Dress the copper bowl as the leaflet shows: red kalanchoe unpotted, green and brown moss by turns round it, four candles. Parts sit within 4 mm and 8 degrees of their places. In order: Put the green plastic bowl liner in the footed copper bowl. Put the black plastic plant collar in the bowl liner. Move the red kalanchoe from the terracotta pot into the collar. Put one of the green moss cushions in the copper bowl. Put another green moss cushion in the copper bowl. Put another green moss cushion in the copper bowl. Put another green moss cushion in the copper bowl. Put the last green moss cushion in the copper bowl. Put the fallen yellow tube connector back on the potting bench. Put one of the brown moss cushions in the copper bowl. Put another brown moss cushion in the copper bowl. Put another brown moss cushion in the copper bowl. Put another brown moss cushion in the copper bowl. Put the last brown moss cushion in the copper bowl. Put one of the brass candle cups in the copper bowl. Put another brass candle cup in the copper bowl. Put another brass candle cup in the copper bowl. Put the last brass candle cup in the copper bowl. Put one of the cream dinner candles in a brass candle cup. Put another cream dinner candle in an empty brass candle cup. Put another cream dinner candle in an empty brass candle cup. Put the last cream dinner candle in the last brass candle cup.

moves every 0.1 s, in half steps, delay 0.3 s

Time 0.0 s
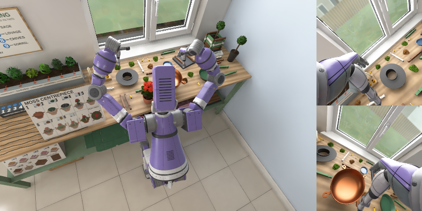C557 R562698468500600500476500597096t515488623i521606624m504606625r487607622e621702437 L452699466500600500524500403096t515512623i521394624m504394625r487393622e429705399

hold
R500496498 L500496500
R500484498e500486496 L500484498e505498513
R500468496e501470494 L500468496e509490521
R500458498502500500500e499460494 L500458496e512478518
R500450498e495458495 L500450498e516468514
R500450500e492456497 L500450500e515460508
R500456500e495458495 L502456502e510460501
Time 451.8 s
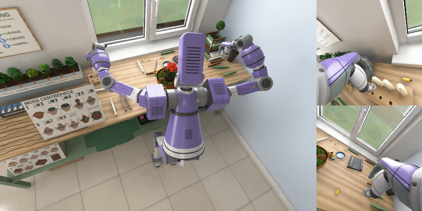C557 R641698492500600501471499596022t515521624i515573625m506543574r490540566e685686415 L394744497501600500593499463038t515480625i523427626m507426625r490460566e445710419

L500506502
L498532502
L498562502
L500570502
L500562500
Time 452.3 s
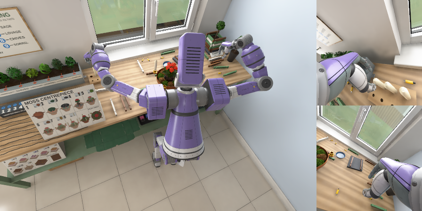C557 R641698492500600501471499596022t515521624i515573625m506543574r490540566e685686415 L393745497500600500593500463038t515480625i523427626m507426625r490460566e445710419

L500534498
L500510500
L500500500
hold
Lt500495500i500503500m499502501
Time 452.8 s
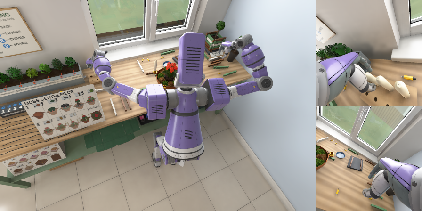C557 R641698492500600501471499596022t515521624i515573625m506543574r490540566e685686415 L393760497500600500593500463038t515480625i523427626m507426625r490460566e446716418

Lt500493500i500505500m499504501
Li500506500m500505500
Lt500494500i500506500m500506500
Lt500494500i500506500m500506500
Li500506500m500506500
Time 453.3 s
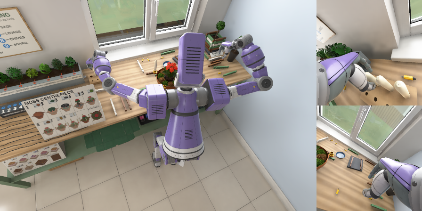C557 R641698492500600501471499596022t515521624i515573625m506543574r490540566e685686415 L393760497500600500593500463030t515475625i523430626m506429626r490460566e446716418

Lt500494500i500506500m500506500
Lt500494500i500506500m500506500
Lt500499500m500503500
Lt500494498i500503499m500502499r500500499
Lt501489496i499504498m500504497r500500497
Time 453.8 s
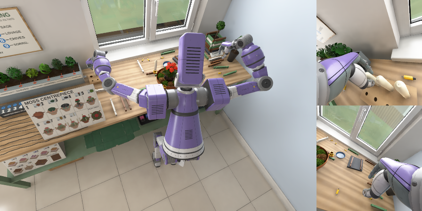C557 R641698492500600501471499596022t515521624i515573625m506543574r490540566e685686415 L393760497500600500593500463015t515468625i524439626m506437626r490460566e446716418

Lt501485495i499504498m500505497
Li499505498r500500497
Li499507498m499507497r500500497
hold
Lr500500497
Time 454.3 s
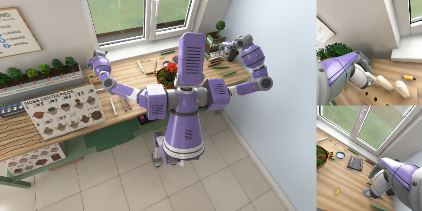C557 R641698492500600501471499596022t515521624i515573625m506543574r490540566e685686415 L393760497500600500593500463013t515467624i524440626m507438625r490460564e446716418

hold
L500494500r500499497
L500472500
L500448500
L504438496t502488497r500499498
L512440490500504500500e488472486
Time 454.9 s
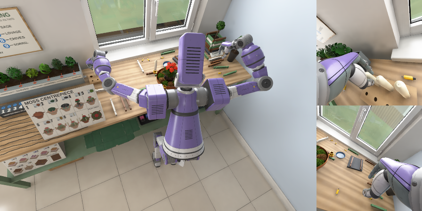C557 R641698492500600501471499596022t515521624i515573625m506543574r490540566e685686415 L393759497500600500593500463012t515467624i524440626m506438625r490459559e446716418

L529442479500512500500e479476459
L545444466500520500500
L564446452500528498500
L574448444500534498500
L578450443498536498500
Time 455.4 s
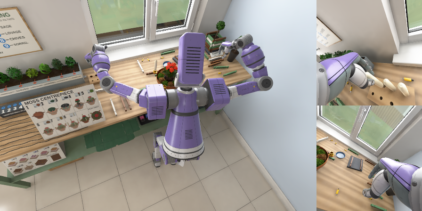C557 R641698492500600501471499596022t515521624i515573625m506543574r490540566e685686415 L396744495499600500592501460012t516466625i524440626m506438625r490458556e443710414

L580450443498536498500
L580450443498534498500
L578452445498534498500
L576460453498536498500
L573470460500538496500
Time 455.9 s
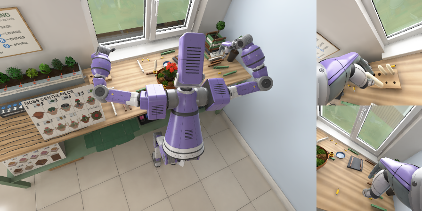C557 R641698492500600501471499596022t515521624i515573625m506543574r490540566e685686415 L416730481499600500575501434012t516466625i524440626m506438625r490458556e437705392

L571482466500538496500
L569492472500538498500
L569498478500538498500
L569500480498540498500
L567500482498538498500t500488496m501506498r500499499
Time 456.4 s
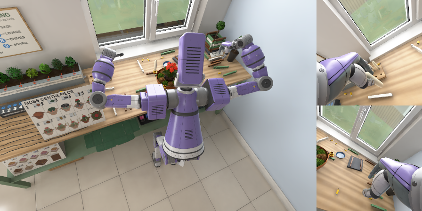C557 R641698492500600501471499596022t515521624i515573625m506543574r490540566e685686415 L436721468499600500549501413012t516466625i524440626m506438625r490458556e437699377

L567498480500538498500
L565498480500538498500
L567498480500538498500e500504492
L567500480500538498500
L569500480500540500500
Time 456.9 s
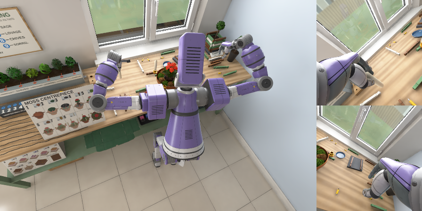C557 R641698492500600501471499596022t515521624i515573625m506543574r490540566e685686415 L454720463500600500516500401012t515466625i524440626m507438625r490457555e439696370

L567500480500538500500
L567500480500538498500
L567500480498538498500
L567500480500538498500
L567500480500538500500
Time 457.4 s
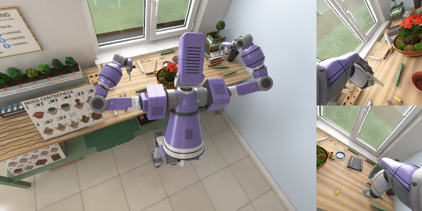C557 R641698492500600501471499596022t515521624i515573625m506543574r490540566e685686415 L473720457499600500480500402012t515466625i524441626m507438626r490457555e439697369

L567500480500538500500
L565500480498538498500
L567500480498538498500
L567500480500536500500
L567500480500536500500
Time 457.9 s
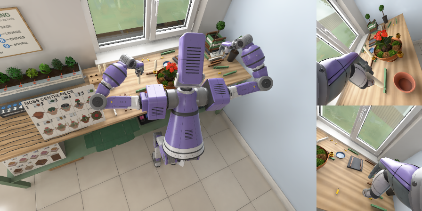C557 R641698492500600501471499596022t515521624i515573625m506543574r490540566e685686415 L491720452499600500446500416012t515466625i524441626m507438626r490457555e438698375

L565500480500538498500
L565500484498538498500t502488496i498507497e502508566
L562500490498538500500e509510580
L558500498500538500500e515514585
L556500508500538498500e521516587
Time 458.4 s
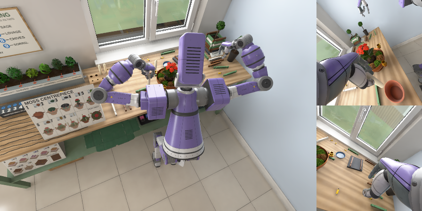C557 R641698492500600501471499596022t515521624i515573625m506543574r490540566e685686415 L509720446500600500420500439012t515466625i524441626m507438626r490457555e437701389

L551500516500538498500e529512587
L547500520500536500500e533510583
L549500522500538500500
L549500522500538500500
L545500520500534500500
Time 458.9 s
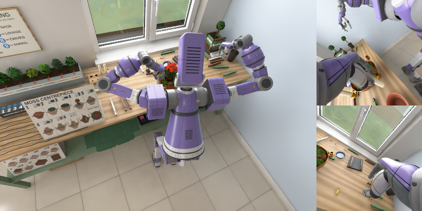C557 R641698492500600501471499596022t515521624i515573625m506543574r490540566e685686415 L525720447500600500404500472012t515467624i524441625m507438625r490457555e442704412

L539500517500530498500
L530500513502522498500
L516500507502512500500
hold
hold
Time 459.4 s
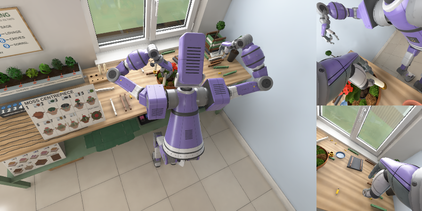C557 R641698492500600501471499596022t515521624i515573625m506543574r490540566e685686415 L537720452500600500400500505012t515467624i524441625m507438625r490457555e453707433

hold
L498510500
L498520500
L498520500
L498514502
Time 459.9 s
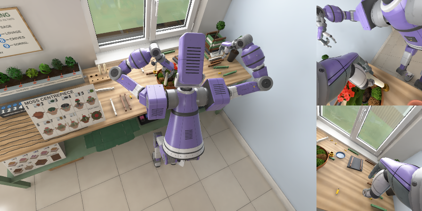C557 R641698492500600501471499596022t515521624i515573625m506543574r490540566e685686415 L539720453500600500401500510012t515467624i524441625m507438625r490457555e456707436

L500508502
hold
hold
hold
L500500498
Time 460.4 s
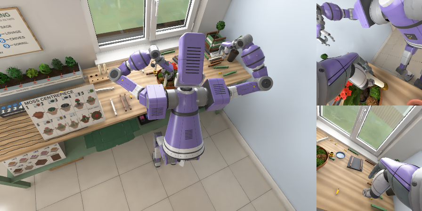C557 R641698492500600501471499596022t515521624i515573625m506543574r490540566e685686415 L539724453500600500401500510012t515467624i524441625m507438625r490457555e455710434

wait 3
L500502500
L500506500
L500510500
L500512500
L500512500
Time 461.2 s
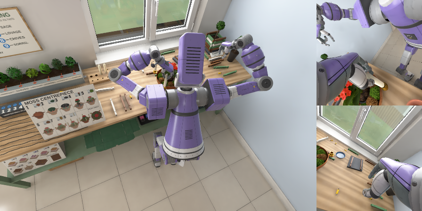C557 R641698492500600501471499596022t515521624i515573625m506543574r490540566e685686415 L539725453500600500401500510012t515467624i524441625m507438625r490457555e455710434

L500512500
L500512498
L500510498
L500510500
L500512502
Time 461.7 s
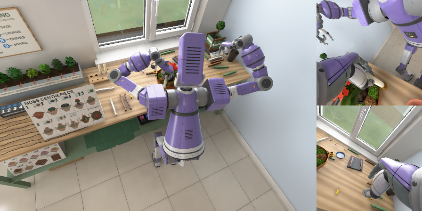C557 R641698492500600501471499596022t515521624i515573625m506543574r490540566e685686415 L539728453500600500401500510012t515467624i524441625m507438625r490457555e454712433

L500510500
hold
L500500500
hold
hold
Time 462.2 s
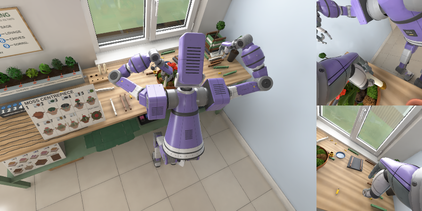C557 R641698492500600501471499596022t515521624i515573625m506543574r490540566e685686415 L539731453500600500401500510012t515467624i524441625m507438625r490457555e454713433

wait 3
Lt502490498i499505499
Lt501496499i500502499m500502499
Lt500501500i500499500m500499500
hold
Lt500502500i500498500m500498500
Lt500502500i500498500m500497500
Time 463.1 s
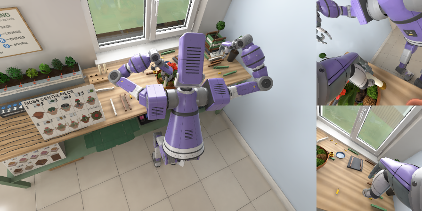C557 R641698492500600501471499596022t515521624i515573625m506543574r490540566e685686415 L539731453500600500401500510013t516467625i524440625m507438625r490457555e454713433

Lt500505500i500495500m500495500r500501501
Lt500510500i500489500m500490500r500501505
Li500490500r500501505
Lr500501505
Lr500501505
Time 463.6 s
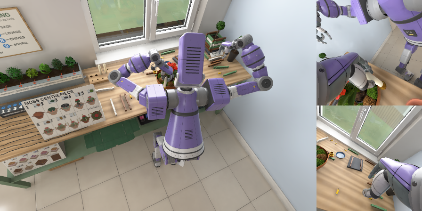C557 R641698492500600501471499596022t515521624i515573625m506543574r490540566e685686415 L539731453500600500401500510022t515472625i524436625m507433625r490457556e454713433

Lr500501505
Lr500501504
hold
hold
hold
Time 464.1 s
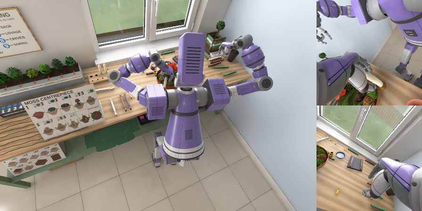C557 R641698492500600501471499596022t515521624i515573625m506543574r490540566e685686415 L539731453500600500401500510038t515479625i524427625m507426625r490459564e454713433

L500496500
L500472500
L500444500498502500500
L500438500
L500444500
L500468500
hold
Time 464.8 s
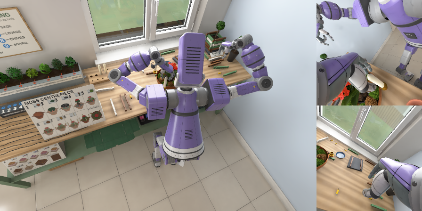C557 R641698492500600501471499596022t515521624i515573625m506543574r490540566e685686415 L539725453500600500401500511038t515480625i524427625m507426625r490460566e455710434

hold
L500500500
L498498502500498500500
L477488517500488500500
L453474536500478500500
L434464548500470500500
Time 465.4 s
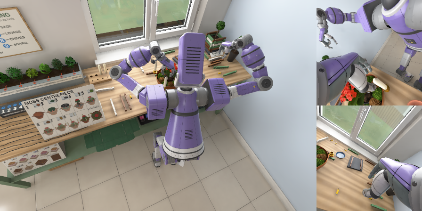C557 R641698492500600501471499596022t515521624i515573625m506543574r490540566e685686415 L539717453500600500401500511038t515480625i524427625m507426625r490460566e456707437

L426460556500464500500
L424460559500462502500e477476469
L422458559500462502500e483472473
L426460556502464502500
L426464554502462502500
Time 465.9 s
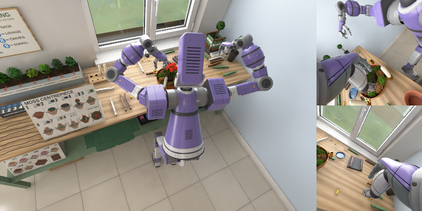C557 R641698492500600501471499596022t515521624i515573625m506543574r490540566e685686415 L524709465501600499401500485038t515480625i524427625m507426625r490460566e451704430

L426474548500462500500
L431480540500464500500
L435488532502462502500
L439496526502462502500
L439500522500462502500
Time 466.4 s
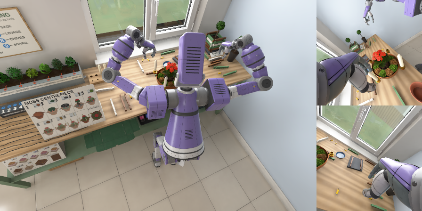C557 R641698492500600501471499596022t515521624i515573625m506543574r490540566e685686415 L503699479501600499412500452038t515480625i524427625m507426625r490460566e448698425

L437500522500462502500
L439500522502462500500
L441500522502464500500
L437500522500462502500
L439500522500462502500e492492486
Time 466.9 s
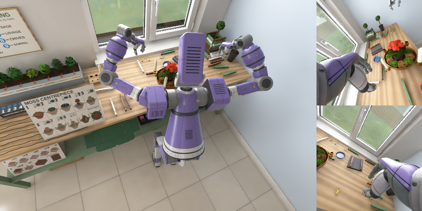C557 R641698492500600501471499596022t515521624i515573625m506543574r490540566e685686415 L486698486500600499435500424038t515480625i524427625m507426625r490460566e445697419

L439500524500462500500e494494488
L439500522502462500500e498494490
L439500522502464502500
L439500522500464502500
L439500522500462502500
